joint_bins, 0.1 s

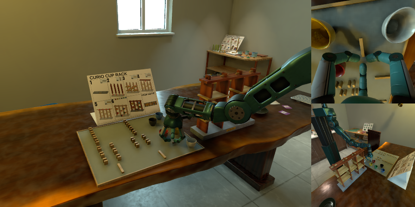R joints 0 33 55 -38 -74 -107, 583 -67 23, 0 0 -100, -39 92 0, 17, tips 0 -17 137, 14 8 137, -14 8 136. Torso joints 709. Base. Camera 201 741 605, 47 -79 -39, -86 -52 2

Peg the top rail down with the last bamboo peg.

128 129 124 127 131 130 30 128 128 128 128 128 128 128 128 128 128 128 128 128
